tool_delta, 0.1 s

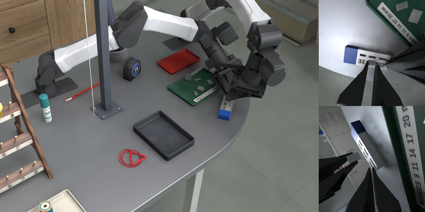R 264 837 1000, 53 49 -69, -21 87 45, 4. L 256 816 961, -10 99 3, 29 0 96, 14. Camera 866, 3 67 74, 100 -4 0

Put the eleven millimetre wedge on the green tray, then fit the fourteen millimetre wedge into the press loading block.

R500500500500500500501 L500500504500500500499
